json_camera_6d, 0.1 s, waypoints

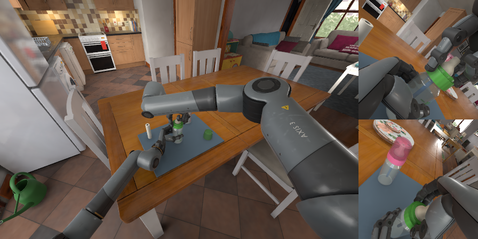R -9 13 659, -1 76 65, 92 -25 31, 45, tips 8 15 123, 26 75 124, 6 78 124, -13 42 56. L -6 66 699, 88 -20 44, 47 57 -67, 46, tips 15 -15 123, 26 -76 125, 6 -78 124, -16 -80 121. Base. Head -7 40. Camera 578, 0 -77 -64
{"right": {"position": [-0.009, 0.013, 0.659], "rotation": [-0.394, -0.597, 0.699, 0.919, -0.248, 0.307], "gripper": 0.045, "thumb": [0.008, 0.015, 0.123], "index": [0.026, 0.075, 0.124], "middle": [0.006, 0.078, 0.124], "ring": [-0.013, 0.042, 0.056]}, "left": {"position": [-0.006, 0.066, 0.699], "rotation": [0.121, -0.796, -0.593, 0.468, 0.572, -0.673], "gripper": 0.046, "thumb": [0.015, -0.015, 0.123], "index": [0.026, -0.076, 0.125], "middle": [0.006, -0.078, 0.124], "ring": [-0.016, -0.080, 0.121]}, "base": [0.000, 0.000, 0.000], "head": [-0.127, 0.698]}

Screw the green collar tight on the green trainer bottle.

{"right": {"position": [-0.007, 0.013, 0.658], "rotation": [-0.339, -0.604, 0.721, 0.941, -0.216, 0.261], "gripper": 0.031, "thumb": [0.027, 0.072, 0.096], "index": [0.023, 0.046, 0.115], "middle": [0.006, 0.048, 0.112], "ring": [-0.013, 0.042, 0.056]}, "left": {"position": [-0.010, 0.066, 0.700], "rotation": [0.124, -0.797, -0.591, 0.467, 0.572, -0.674], "gripper": 0.031, "thumb": [0.025, -0.070, 0.099], "index": [0.023, -0.043, 0.113], "middle": [0.006, -0.059, 0.118], "ring": [-0.015, -0.069, 0.119]}, "base": [0.000, 0.000, -0.001], "head": [-0.139, 0.699]}
